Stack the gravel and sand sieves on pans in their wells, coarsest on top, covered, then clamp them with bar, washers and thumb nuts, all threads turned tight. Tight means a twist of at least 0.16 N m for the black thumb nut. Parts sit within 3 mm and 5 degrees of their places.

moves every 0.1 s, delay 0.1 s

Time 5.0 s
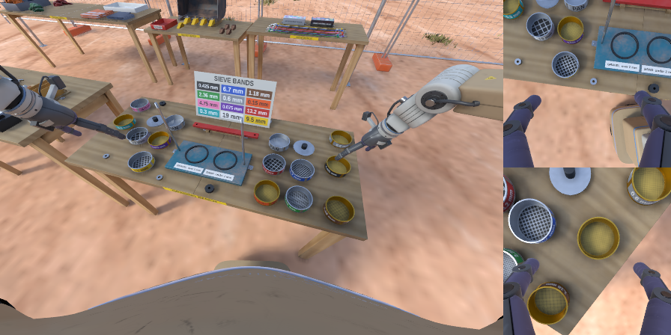C553 R596622358491596526594500533120t500431646i500568647e615530291 L387587343504591542600500492120t500569646i500433647e366519263

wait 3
R501497498
R501496497
hold
hold
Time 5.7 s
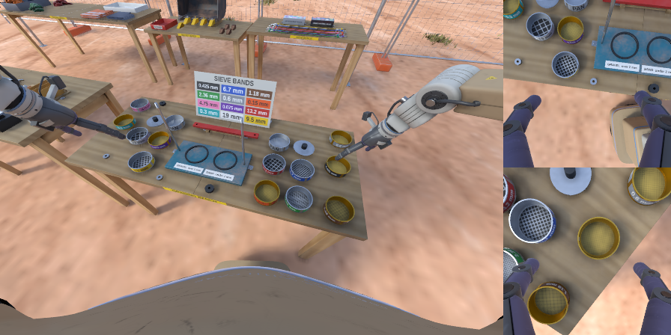C553 R596622358491596526594500533120t500431646i500568647e615530291 L387587343504591542600500492120t500569646i500433647e366519263

hold
B501501500
B503505498
B508512496
B513520493
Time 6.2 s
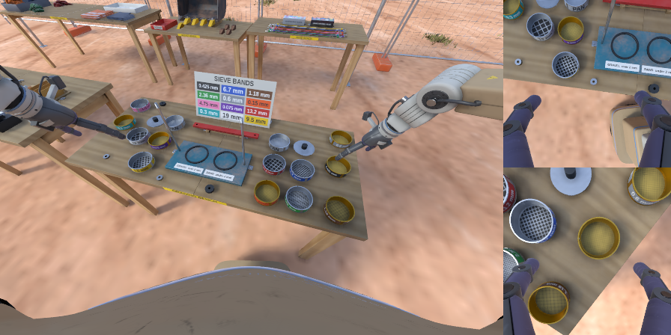C553 R596622358491596526594500533120t500431646i500568647e615530291 L387587344504591542600500492120t500569646i500433647e365519264

B518527491
B523533488
R499498499 B527539486
B530544485
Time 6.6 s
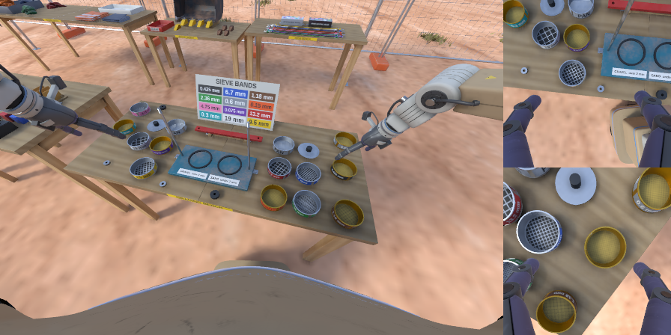C553 R596622358491596526594500533120t500431646i500568647e614530292 L387587344504591542600500492120t500569646i500433647e366519264

B534550483
B536552482
B539556481
B540558480
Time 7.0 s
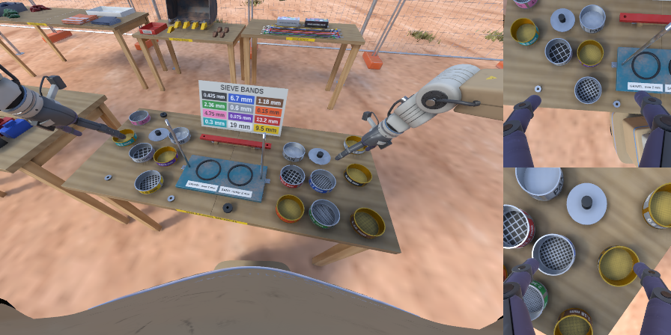C553 R596622358491596526594500533120t500431646i500568647e615530291 L387587344504591542600500492120t500569646i500433647e366519264

B541560479
B540558480
B540558480
B538556481
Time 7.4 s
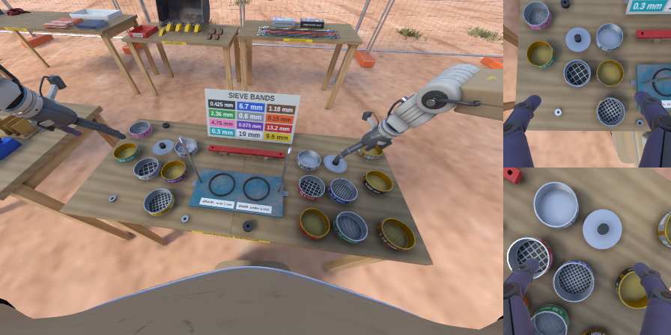C553 R596622358491596526594500533120t500431646i500568647e616530291 L387587344504591542600500492120t500569646i500433647e366519264

B538555481
B535550482
B532546484
B527541486
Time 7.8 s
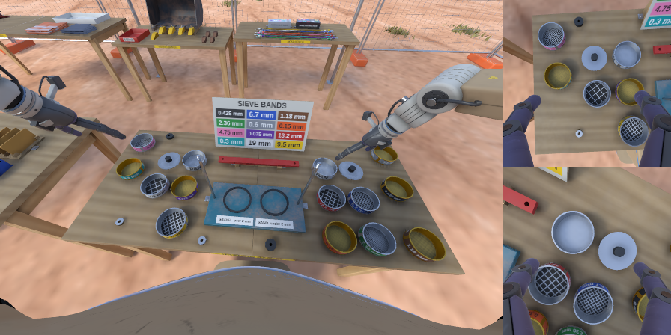C553 R596622358491596526594500533120t500431646i500568647e616530291 L387587343504591542600500492120t500569646i500433647e367519263

B523535488
B520529490
B515522492
B511516494
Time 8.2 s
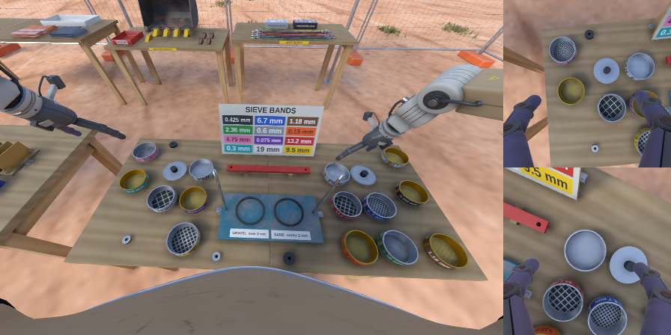C553 R597622357491596526594500533120t500431646i500568647e617529290 L388587343504591542600500492120t500569646i500433647e367519263

B505508497
hold
hold
hold
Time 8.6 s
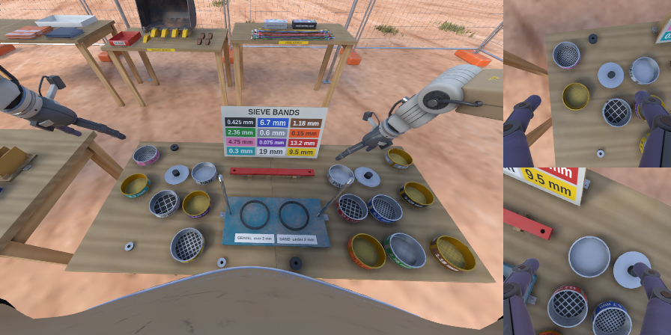C553 R597622357491596526594500533120t500431646i500568647e617529290 L388587343504591542600500492120t500569646i500433647e367519263

hold
hold
hold
hold
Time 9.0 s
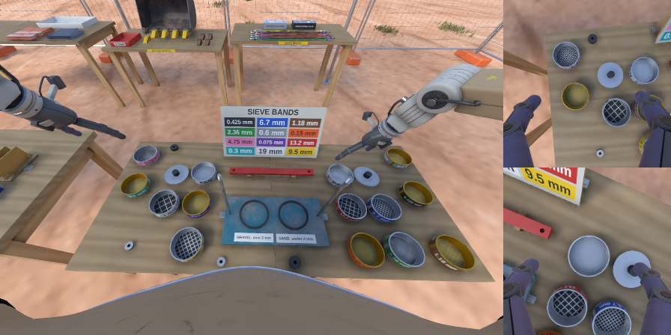C553 R596622358491596526594500533120t500431646i500568647e615530291 L387587344504591542600500492120t500569646i500433647e366519263

hold
hold
hold
R500499499 L500499499
R500503498e498510502 L500503499e500512504
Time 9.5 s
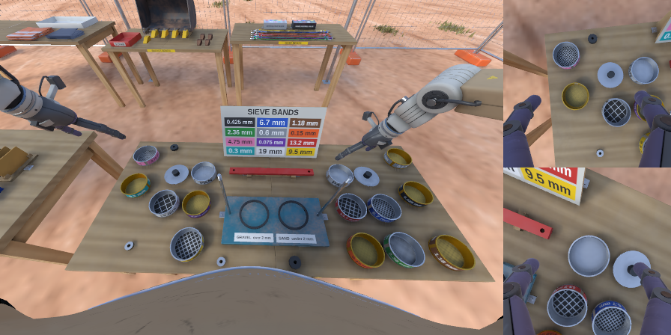C553 R596622358491596526594500533120t500431646i500568647e615530291 L387587343504591542600500492120t500569646i500433647e366519263

R500511498e499519502 L501510498e498526505
R501519498e499526502 L501518498e498535506
R500524499e499530503 L500524499e498538506
R500523498e499529503 L500523499e499534505
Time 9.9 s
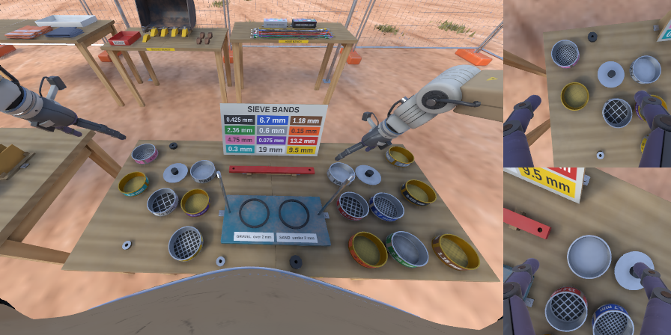C553 R596622358491596526594500533120t500431646i500568647e616531291 L387587343504591542600500492120t500569646i500433647e365523264

R500519499e499526503 L500519499e500529504
R500520498e499527502 L501519498e500530504
R500521498e499528503 L501521498e500532504
R501520499e499528503 L501520499e501532506
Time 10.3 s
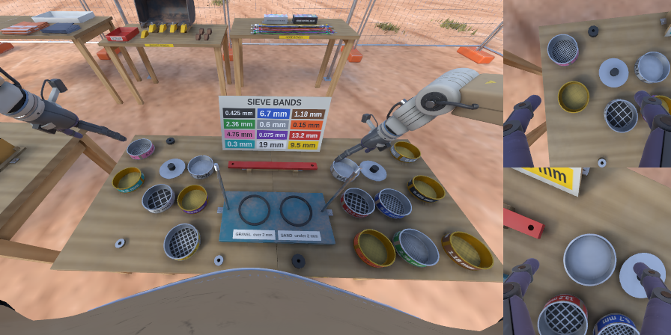C553 R596624357491596526594500533120t500431646i500568647e616533290 L387589343504591542600500492120t500569646i500433647e364528265

R501520499e499528503 L500520499e501531505
R500517499e499526502 L500516499e501530505
R500512499e500523501 L501512499e501526506
Re500516502
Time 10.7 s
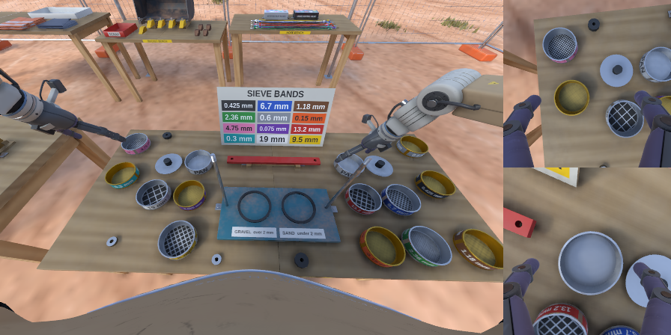C553 R596623356491596526594500533120t500431646i500568647e617534289 L387588342504591542600500492120t500569646i500433647e364531265

L501499499
hold
hold
hold
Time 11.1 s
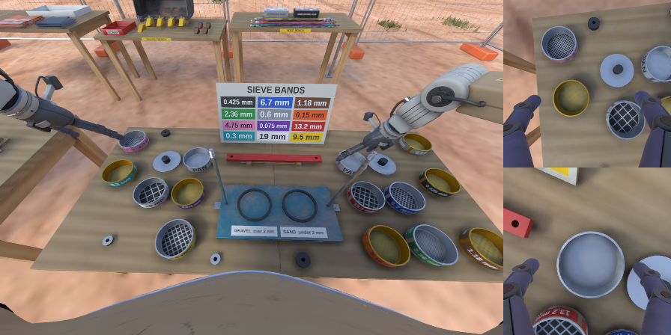C553 R596622356491596526594500533120t500431646i500568647e618534289 L387587342504591542600500492120t500569646i500433647e364532266

R504510496
R508519494
R507520495
R503515498
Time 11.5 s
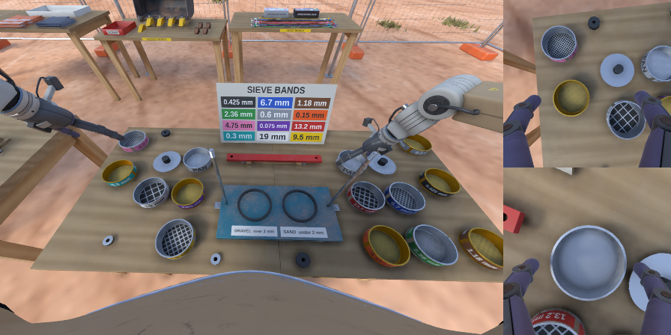C553 R598627355491596526594500533120t500431646i500568647e618536288 L387587342504591542600500492120t500569646i500433647e364532266

R501510498
R500506499
R500503498
hold
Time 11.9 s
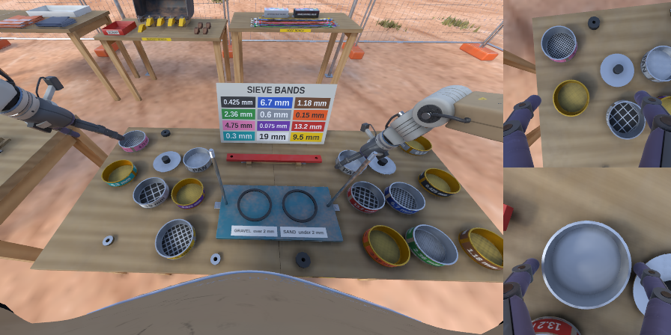C553 R598632355491596526594500533120t500431646i500568647e618539289 L387587342504591542600500492120t500569646i500433647e364532266

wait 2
Rt500507500i500496500
hold
Ri500496500
Rt500502500i500496500
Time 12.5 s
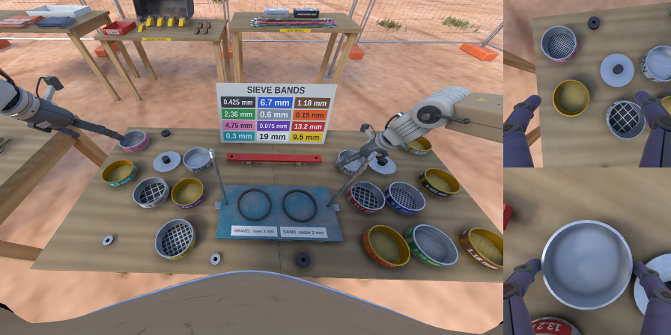C553 R598632355491596526594500533110t500437646i500564647e618539289 L387587342504591542600500492120t500569646i500433647e364532266

hold
Rt500502500i500497499
Rt500498500i500496499
Ri500496500
Rt500506502i500491502
Rt500515502i500480502
Rt500522502i500471501
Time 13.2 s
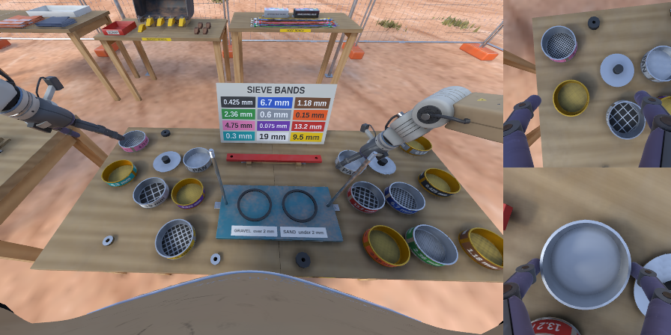C553 R598632355491596526594500533105t500437646i500558647e618539289 L387587342504591542600500492120t500569646i500433647e364532266

Rt500520501
Rt500521500i500470499
R500498499 L502499499
R499492499 L507503501501502500500e500498500
R496485498 L514509504502504500500e502497503
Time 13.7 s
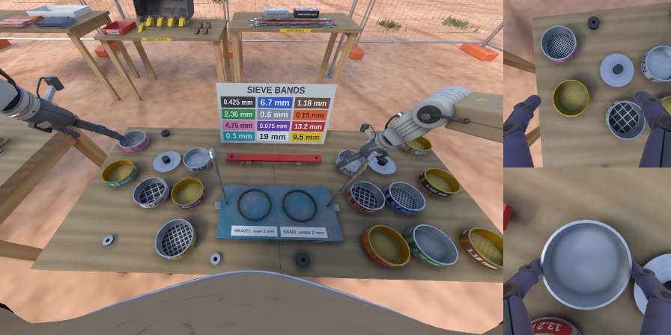C553 R598631355491596526594500533101t500439646i500557647e618539289 L388587342504591542600500491120t500569646i500433647e364532266

R489479495 L522514506502505500500e504500508
R480476492 L530517508502506500500e507502514
R467476489500499500500 L538521510501509500500e511504521
R457480486500498500500 L542522511500510500500e515508527
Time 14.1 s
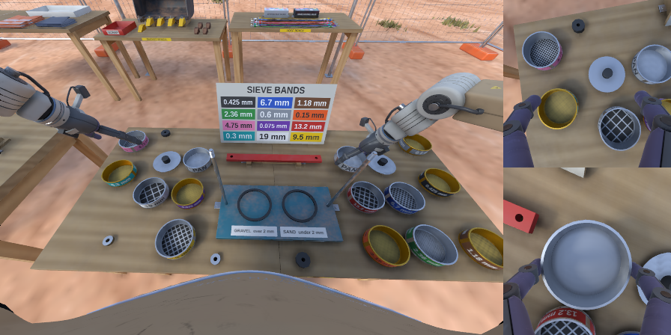C553 R592623353491596526594500533101t500439646i500557647e619535288 L398594346507590544599501483120t500569646i500433647e366531268

R452482485 L544522511499510500500e519509530
R451483484500498500500 L545522511498510500500e523508532
R452485482 L545521509499510500500
R452485481499498501500 L546521509499510500500
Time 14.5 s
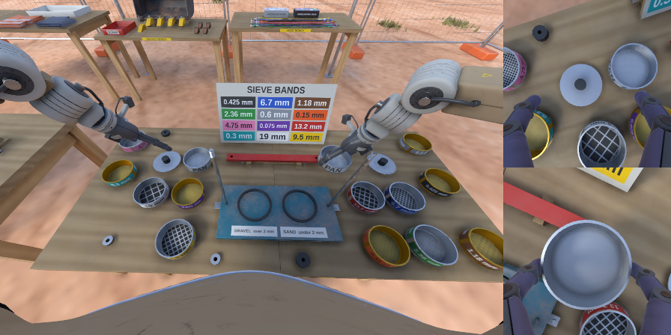C553 R571616346491596526593499536101t500439646i500557647e615531291 L417605351513591540595500468120t500569646i500433647e373533280

R453487477499498501500 L545522509499509500500
R455490474500498500500 L544522509500509500500
R457494469500498500500 L540520507500509500500
R461498464500497500500 L532517505500508500500
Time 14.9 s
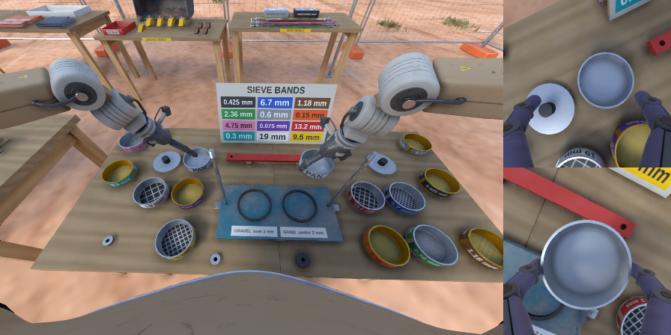C553 R552612336490596526592499538101t500439646i500557647e606528296 L436615355518591537590500456120t500569646i500433647e385537292

R471506458499496500500 L523514504500505500500
R481513456499495501500e489508506 L515510502501503499500
R490517458499494501500 L509505501
R497516465500495500500 L503499500500501500500
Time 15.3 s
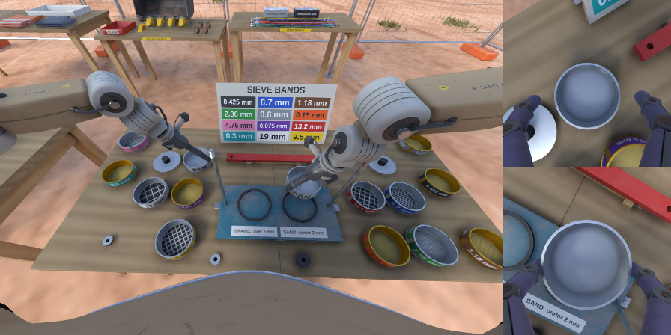C553 R541616319488596525590500544101t500439646i500557647e598528300 L445621357521591535586500449120t500569646i500433647e392541297

R500513473500496500500
R501509482499497500500 L500498498
R501504490499498500500
hold
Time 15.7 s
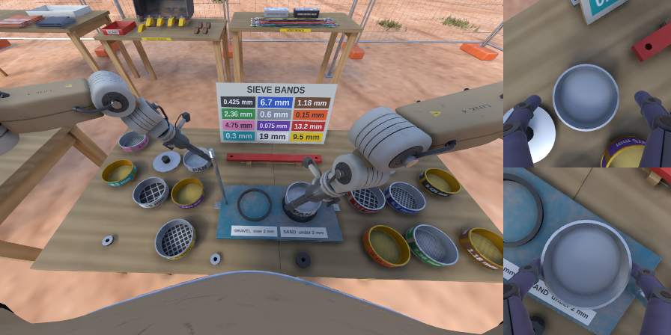C553 R540622310487596524587500549101t500439646i500557647e597532301 L446621357521592535586500449120t500569646i500433647e393541297

hold
hold
R500501499 L500509499
R500505499 L499520500
R500507499 L499521500
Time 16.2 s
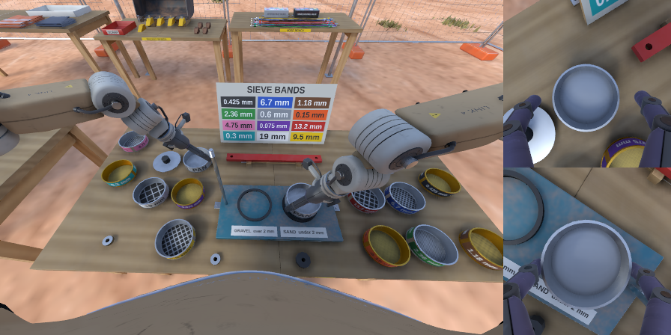C553 R540622309487596524587500549101t500439646i500557647e597533301 L446622357521592535586500449120t500569646i500433647e393542298

R500506499 L500515499
R500505499 L501510498
R500504499 L501506498
R500504498 L500502499
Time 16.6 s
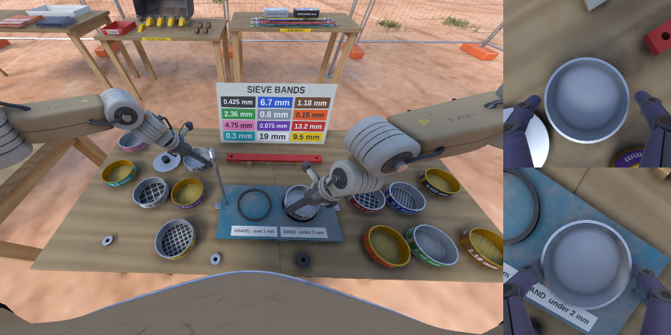C553 R540626309487596524587500549101t500439646i500557647e597536301 L445630358521592534586500449120t500569646i500433647e394546298

R500503498 L500500499
hold
hold
R501499499t500516501i500478500 Lt500494500i500505500
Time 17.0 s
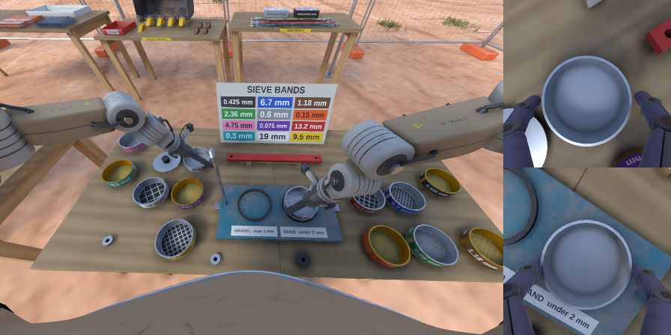C553 R540628309487596524587500549101t500439646i500557647e597538301 L445631358521592535586500449120t500569646i500433647e394547298

Rt500505501i500492501
Rt500499500i500501500 Lt500495500i500505500
Rt500497500i500503500 Lt500498500i500504500
Rt500495500i500505500 Li500504500
Rt500493500i500509500 Lt500498500i500501500
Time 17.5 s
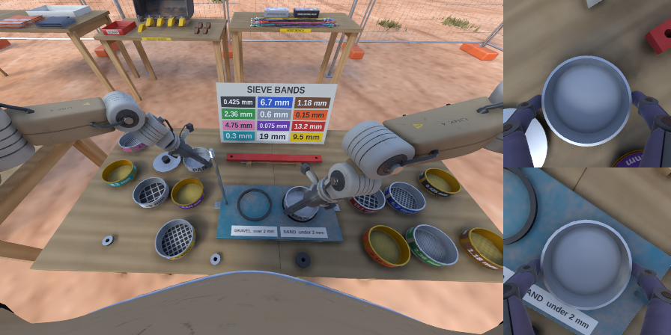C553 R540628309487596524587500549107t500437646i500560647e597538301 L445631358521592535586500449106t500562646i500439647e394547298

Ri500507500 Lt500497500i500499500
Rt500498500 Lt500501500i500502500
Lt500494501i500514501
Lt500486501i500525501
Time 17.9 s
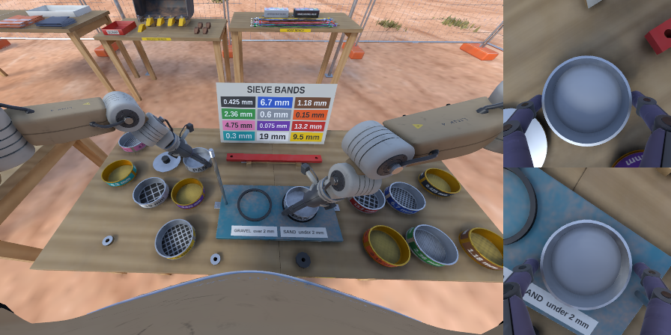C553 R540628309487596524587500549121t500431646i500568647e597538301 L445631358521592535586500449105t500561646i500440647e394547298

Lt500480501i500530500
Lt500480501i500528500
Lt500478501i500530500
R500497499500501500500 L501497498i500530499
R500489501499502499500 L502491498
R501480505497503498500 L504484498
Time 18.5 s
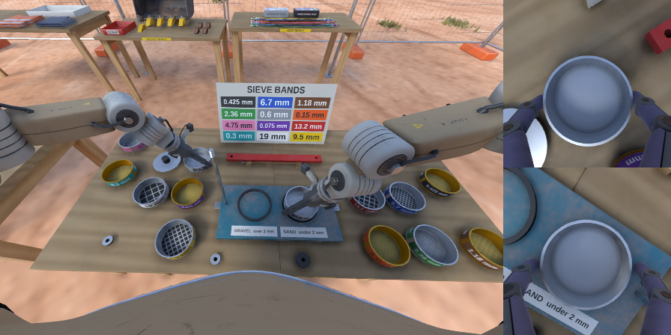C553 R540628309487596524587500548120t500431646i500568647e597538301 L445631357521592534586500449101t500560646i500443647e394547298

R505475515494507497500e498477499 L511477496501499500500
R511473525492511497500e498471497 L519472493500498500500
R522477534490515497500e501478496 L531469490
R533484537490517497500e504489496 L540469487500499500500
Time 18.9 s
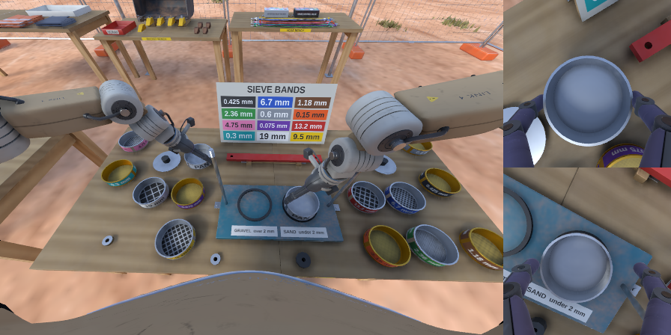C553 R543618316493598517592500540120t500431646i500568647e596528301 L450623356520591535587500450101t500560646i500443647e395543299

R545493528492516498500e511492493 L546470485
R552498515496514499500e522495488 L546471485
R555501502499513499500 L547472483
R555505491502512499500 L546475481e539484509
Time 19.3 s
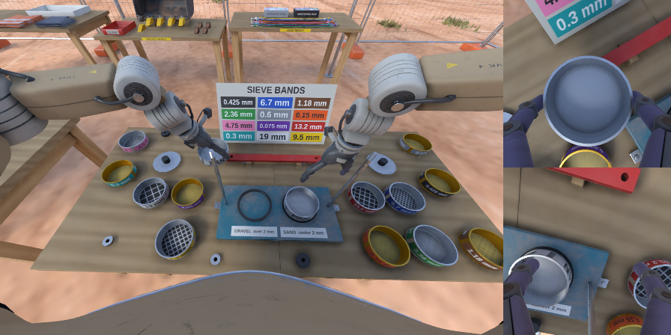C553 R560615328498600506598500518120t500431646i500568647e603522296 L468611351520591536587500451101t500560646i500443647e406536303

R553506482504511500500 L546477478e540478506
R551507474505511500500 L545480475e541478503
R547506468506511499500 L544486471e542480500
R544506463507511499500 L541494466499501500500e541489499
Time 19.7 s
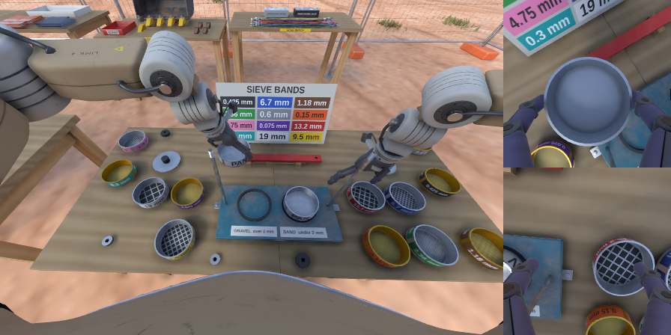C553 R583618322499599511600501501120t500431646i500568647e621525284 L487602343520591536587500451100t500560646i500443647e422527306

R541503461507511499500 L534504462500503500500e535495498
R540501459507512498500 L526515459500505499500e529500498
R539498459506513498500 L515524459500507499500
R539495460505513498500 L505531460499508499500
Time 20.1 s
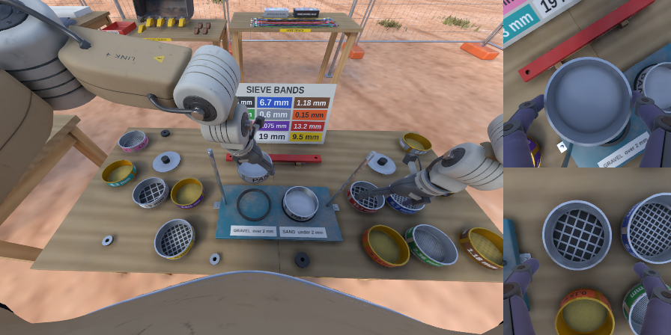C553 R601621307503598521599500484120t500431646i500568647e637532261 L502604328521591535585501448100t500560646i500443647e437522306

R539494459503514498500 L497532466499509500500
R537494460502515499500 L493528473500508500500
R532497464501514499500e498517447 L492520481500506500500
R527500468500513499500e495505459 L493514487500504500500
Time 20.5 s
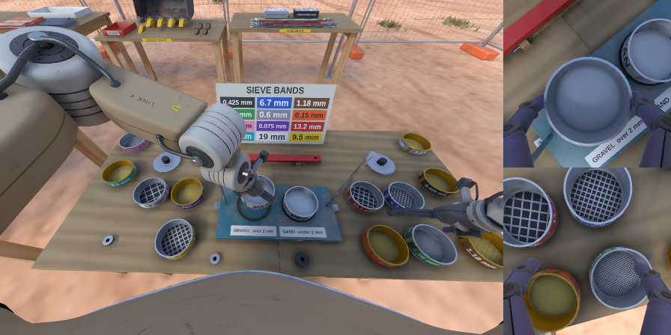C553 R618619290509596526593501464120t500431646i500568647e643544232 L503618314525591532578500438100t500560646i500443647e439531307

R521502475499511499500e495498473 L495507494500503500500
R514502483499508499500e498496481
R507500492 L499498499
R502499497
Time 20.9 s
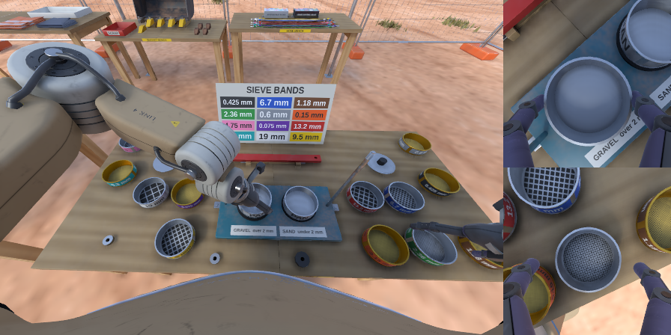C553 R628621280513596524587500450120t500431646i500568647e641544217 L502622311527591531575500434100t500560646i500443647e438534308

R499498499
hold
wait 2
R498498499 L498498499
R497497500
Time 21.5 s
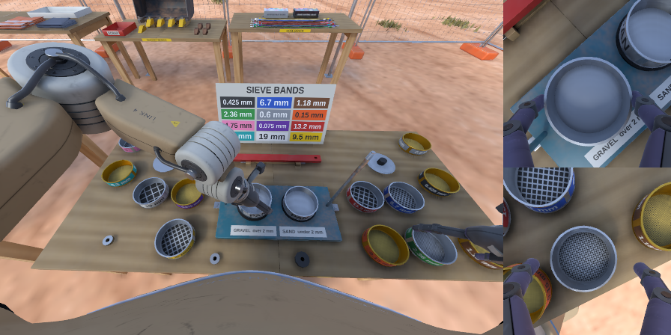C553 R629621279514596523586500449120t500431646i500568647e641544217 L501622311527591531576500434100t500560646i500443647e438534308

hold
hold
hold
R498510501 L498502501
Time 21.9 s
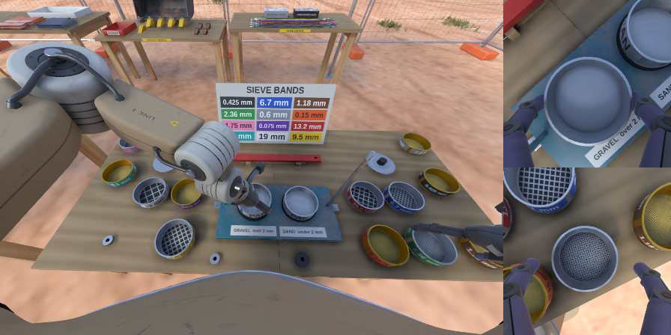C553 R628621280514596523586500449120t500431646i500568647e641544217 L501622311527591531576500434100t500560646i500443647e438534308

R498520502e502495508 L498506502
R499520501 L498508501
R499516499 L498507500
R499510498 L499505499
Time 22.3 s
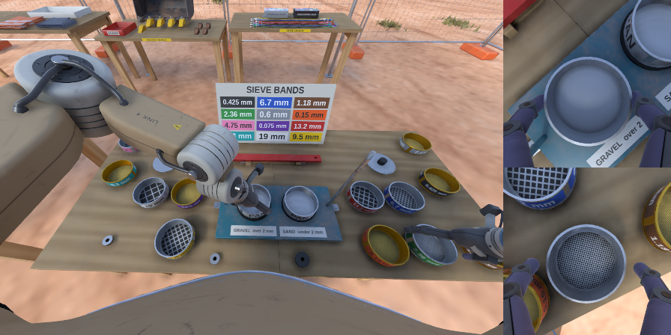C553 R628629280514596523586499449120t500431646i500568647e641543220 L501625311526591531576500435100t500560646i500443647e438536308

R499506498 L499504498
hold
R498499500 L499499499
hold
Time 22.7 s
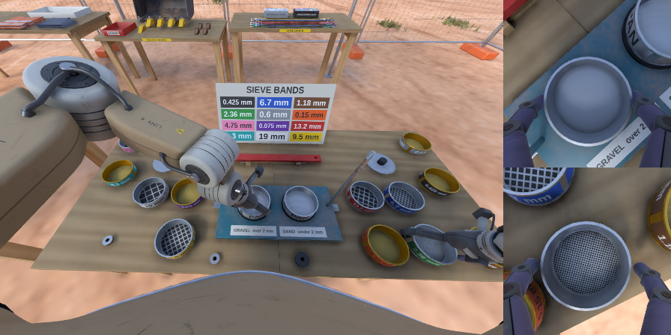C553 R628632280514596523586499449120t500431646i500568647e641543220 L501627311526591531576500434100t500560646i500443647e438538308

hold
R499497499500501500500t500506500i500496500 L499499499t500484501i500523501
Lt500495501i500508501
Ri500496500 Lt500501500i500499500
Rt500502500i500496500 Lt500503500i500497500
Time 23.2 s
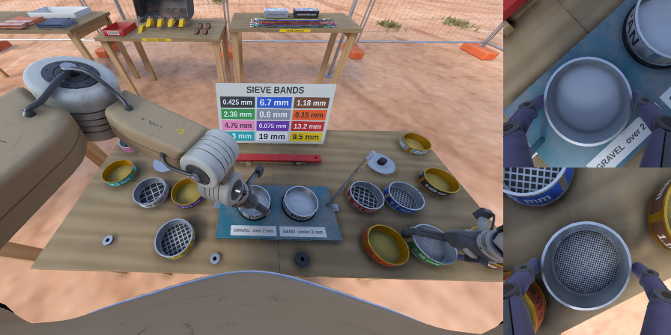C553 R628632280514596523586499449110t500437646i500564647e641543220 L501627311526591531576500434103t500561646i500442647e438538308

Ri500496500 Lt500505500i500495500
Rt500502500i500496500 Lt500508500i500490500
Rt500503500i500496500 Lt500506500i500492500
Rt500504500i500496500 Lt500502500i500496500
Rt500502501
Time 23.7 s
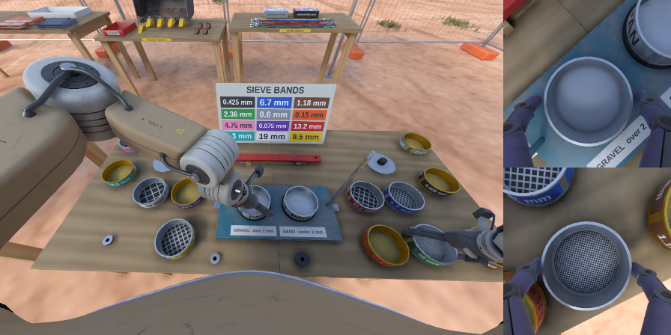C553 R628632280514596523586499449104t500439646i500560647e641543220 L501627311527591531576500434121t500569646i500432647e438538308

Rt500509502i500485502
Rt500517502i500474501
Rt500519501i500470500
Rt500521500i500470499
R499497500 L499497499
R499491500500498500500 L500489500499498501500
R499484502500496500500i500469499 L500479503498496502500
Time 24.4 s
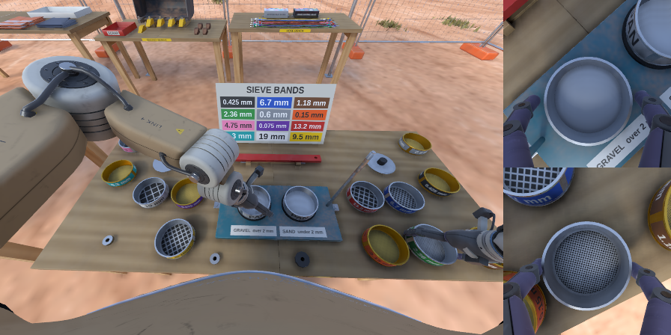C553 R628631280514596523586499449100t500441646i500558647e641543220 L501627311526591531576500435121t500569646i500432647e438538308

R497475507500492500500 L501470509496492503500
R494468515500487500500 L500464517494489504500
R489467528500481500500 L494463527492486505500
R483469538500476500500 L487467536492484505500e503471494
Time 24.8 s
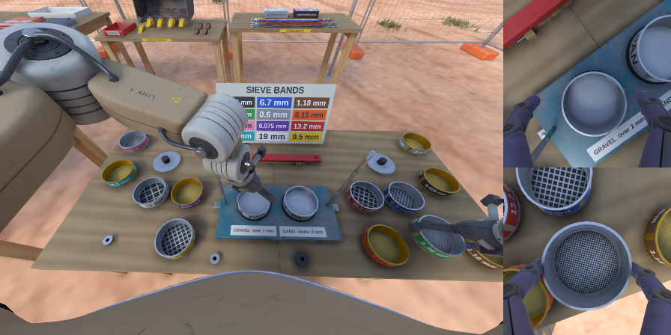C553 R627621285510596525593500462100t500441646i500558647e641542221 L501614317518595527583500445121t500569646i500432647e439529307

R476474544500474500500 L476475540494485504500e494478496
R472480544500474500500 L466484539496488502500e483489499
R467486541500475500500 L458494534498491500500
R462487540501475500500 L453499532501493500500
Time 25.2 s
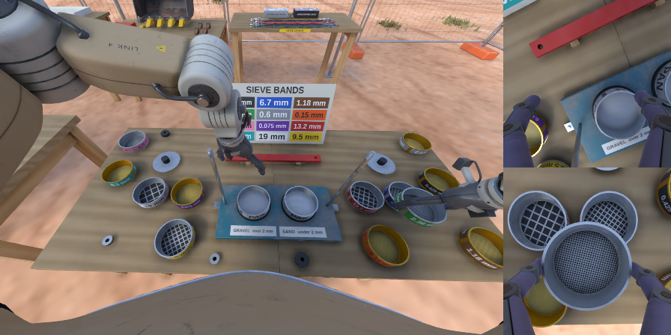C553 R616612303501596527600500499100t500441646i500558647e642539238 L489606333509597521593500463120t500569646i500432647e435519305

R458490536501477500500 L451502528503495500500
R457493533501479500500 L451504526503496499500
R454494531500480501500e482491547 L450505524503496499500
R452494528500482501500e479488545 L450506523504496499500
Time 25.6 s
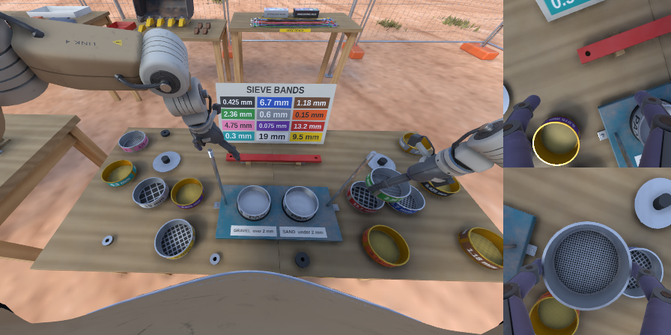C553 R599609319492596526595500532100t500441646i500558647e639536258 L469607346508597525595499470120t500569646i500432647e420520305

R451493524501484500500e475486543 L450506522505497499500
R450493521501485500500 L450505522505497499500
R449493518501486500500 L450504521505496499500
R446493515500487501500 L448505521505496499500
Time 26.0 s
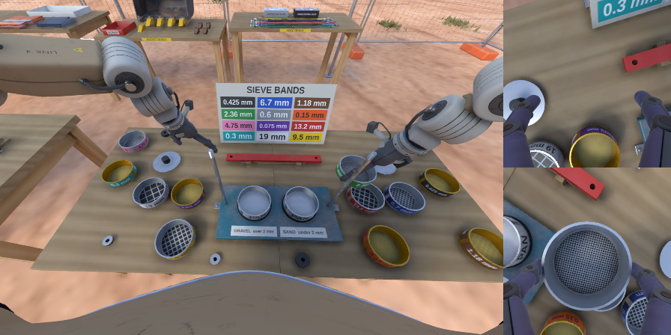C553 R578607329486596523584500554100t500441646i500558647e629530276 L448610355508595531597500475120t500569646i500432647e405523302

R445492510500489501500e465489533 L448505519506496499500
R445492505500490500500e463487530 L448505518506496499500
R445493500501491500500e460493528 L448504518507495499500
R444496495501492500500e462498525 L448504519507495499500
